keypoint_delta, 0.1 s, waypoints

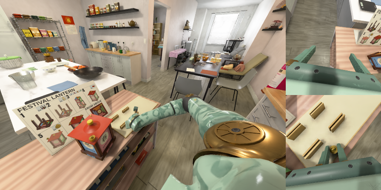R -67 544 462, -16 77 61, 97 -1 26, 24. L -539 279 -74, -47 74 48, 71 -1 71, 110. Base. Head -45 33. Camera 572, 0 54 84, 100 0 0

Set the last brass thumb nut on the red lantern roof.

R500480501504500499496500497 L501500499498498503500500501 B500499499
